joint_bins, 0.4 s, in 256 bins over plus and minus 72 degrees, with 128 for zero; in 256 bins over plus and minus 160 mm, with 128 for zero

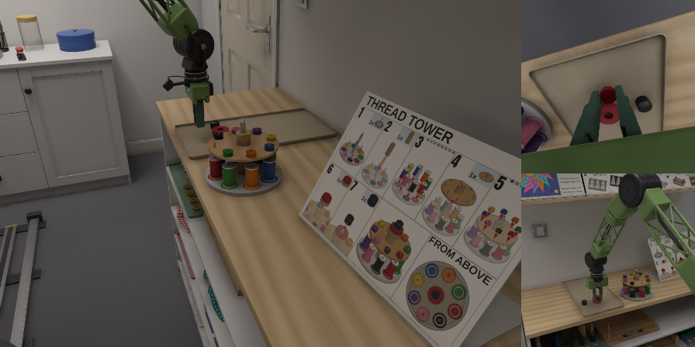R joints -14 42 103 0 35 16, 836 196 865, 0 0 -100, 4 100 0, 24. Torso joints 597. Base. Camera 535 -995 1369, 34 81 -48, 92 -39 0

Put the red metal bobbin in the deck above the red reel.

139 121 135 128 128 117 0 128 128 128 128
